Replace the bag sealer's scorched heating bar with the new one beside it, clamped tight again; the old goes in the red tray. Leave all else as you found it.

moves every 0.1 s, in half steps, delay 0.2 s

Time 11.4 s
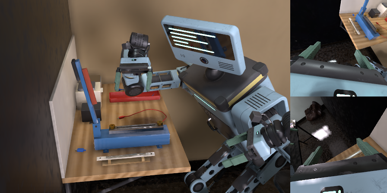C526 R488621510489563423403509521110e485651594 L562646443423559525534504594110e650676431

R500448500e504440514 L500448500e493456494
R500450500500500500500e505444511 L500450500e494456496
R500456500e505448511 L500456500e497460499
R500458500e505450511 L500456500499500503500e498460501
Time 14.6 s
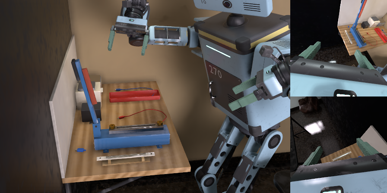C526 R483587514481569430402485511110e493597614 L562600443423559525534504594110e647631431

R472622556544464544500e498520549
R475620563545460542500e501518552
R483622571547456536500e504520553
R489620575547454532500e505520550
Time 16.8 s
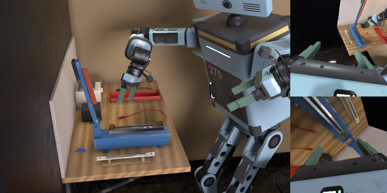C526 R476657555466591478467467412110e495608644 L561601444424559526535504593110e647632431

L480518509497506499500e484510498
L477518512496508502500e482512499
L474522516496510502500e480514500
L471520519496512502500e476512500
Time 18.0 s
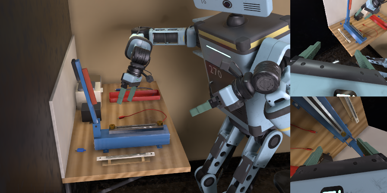C526 R476657555466591478467467412110e495608644 L540616460433562540561516578110e628639431

L459524560485526506500
L462526563485526505500
L464524566485526505500e448498501
L465524570483528505500e449494503
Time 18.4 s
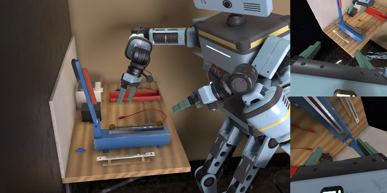C526 R476657555466591478467467412110e495608644 L531622473439565546574526562110e617640431

L471526572481530506500e449492503
L473524573481530506500e449488503
L477528571481530506500e448488506
L481526570479530507500e448482506
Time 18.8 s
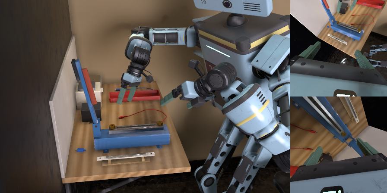C526 R476657555466591478467467412110e495608644 L524628489447569549584536540110e606639432

L487528569476530506500e450480505
L491528565477528508500e452476506
L494530562477528508500e455476507
L496532556476530506500e456474509
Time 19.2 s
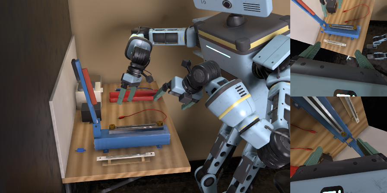C526 R476657555466591478467467412110e495608644 L521634504454575547588546514110e595634433

L498530551476530506500e458470510
L502532545476526506500e462470508
L505532541476526506500e464472507
L506532534476524506500e466470508
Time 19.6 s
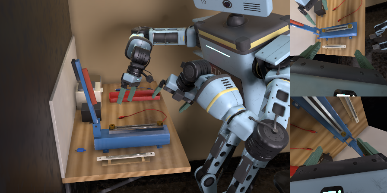C526 R476657555466591478467467412110e495608644 L521641515460581542586550486110e585628435

L506530528478524505500e469470509
L507530521480522504500e474472509
L505530517480520504500e475472509
L508528514482518504500e477472508
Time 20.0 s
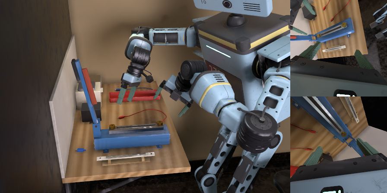C526 R476657555466591478467467412110e495608644 L522647521463586536580549465110e580623437

L509526509482516504500e481476506
L507522506484514503500e484478507
L504518505486514502500e485478506
L505518502489512500500e489482505
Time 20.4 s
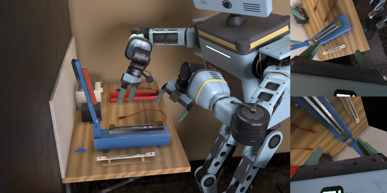C526 R476657555466591478467467412110e495608644 L523653524465589528572545446110e574617439

L504516500491508500500e491488504
L503510501492506501500e493488503
L503508501494506501500
hold
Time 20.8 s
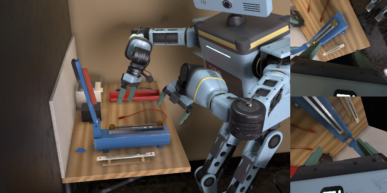C526 R476657555466591478467467412110e495608644 L524657524466591523567541438110e572613440

hold
hold
R494510492504500494489 L496508511497500497492
R486522484509500485463 L492516526493500490474
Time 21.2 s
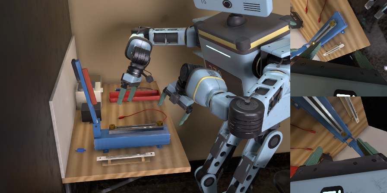C526 R476657555466591478467467412110e495608644 L524657524466591522566540437110e572613440

R474540472517500475500 L483528545487500481500
R467552464522500466460 L477536558483500477475
R466556463521500464471 L475542568482500475500
R469546465519500470478 L478540569484500474479
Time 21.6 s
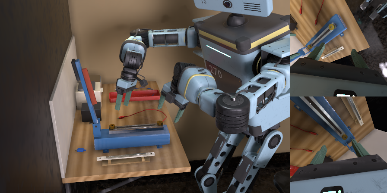C526 R471665549483598489462483409066e493610632 L521663533477596514570526434070e559614452

R479532477514500478500 L481536565484500474500
R487520486508500488500 L483532556486500478494
R493508494 L487524541489500485500
R497502499502500499500 L493514523494500492500
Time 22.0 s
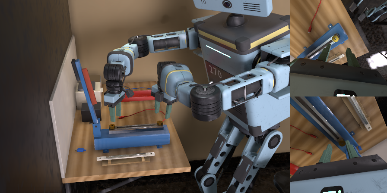C526 R466673544501600499461500408044e493613617 L517671547496600502573504432044e547615473

L498504510
hold
hold
hold
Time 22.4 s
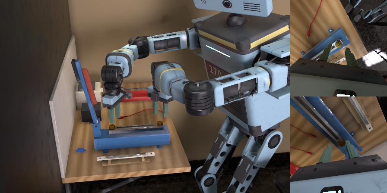C526 R466673543502600500461501408044e493613616 L516673550500600499573500432044e545616478

hold
hold
R497504499500508500500 L497508499
R493508499500518500500 L497516499500500500497
R488516499500532500500 L499526498
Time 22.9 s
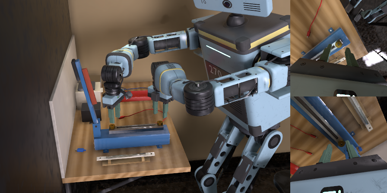C526 R466673544501600500459500409044e493613616 L516673550500600500573500432044e545616478

R484524498500542500497 L500534500
R486532498500540500500 L502538499
R488534497498530501500 L500532500500502500500
R493528499498516501500 L499524498
